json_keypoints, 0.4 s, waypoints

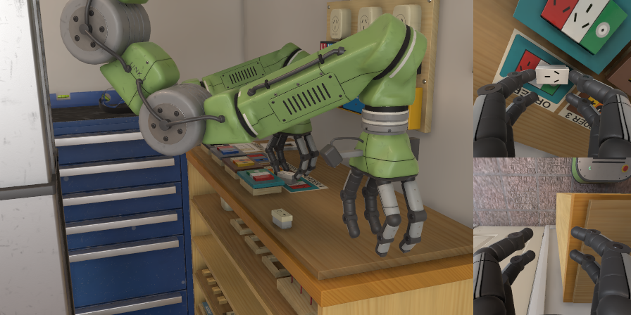R 367 -395 97, 0 0 -100, -3 100 0, 50, tips 18 -33 146, 18 33 147, -18 34 146, -18 -34 147. L 459 130 43, 0 0 -100, -52 86 0, 42, tips 18 29 146, 18 -29 147, -18 -28 147, -18 29 147. Base. Camera -21 -991 391, 28 93 -25, 95 -30 -2
{"right": {"points": [366.9, -395.3, 217.4, 367.9, -430.3, 97.4, 365.5, -360.3, 97.4], "thumb": [18.4, -32.7, 146.2], "index": [18.4, 33.4, 146.7], "middle": [-18.4, 33.6, 146.4], "ring": [-18.4, -33.6, 146.7]}, "left": {"points": [459.1, 129.7, 163.1, 443.4, 155.9, 43.0, 475.2, 103.2, 43.2], "thumb": [18.3, 28.6, 146.4], "index": [18.4, -29.0, 146.8], "middle": [-18.4, -28.3, 146.7], "ring": [-18.4, 28.5, 146.6]}, "base": [0.0, 0.0, 0.000]}

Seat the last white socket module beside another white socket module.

{"right": {"points": [366.4, -394.8, 217.8, 367.8, -429.9, 97.7, 364.9, -359.6, 97.8], "thumb": [18.3, -33.0, 146.8], "index": [18.4, 33.1, 146.6], "middle": [-18.4, 33.9, 146.4], "ring": [-18.4, -33.5, 146.6]}, "left": {"points": [458.8, 129.3, 163.3, 443.6, 155.7, 43.2, 475.0, 103.4, 43.3], "thumb": [18.3, 29.2, 146.5], "index": [18.4, -27.8, 146.9], "middle": [-18.4, -20.3, 146.7], "ring": [-18.4, 20.5, 146.6]}, "base": [0.1, 0.5, 0.000]}
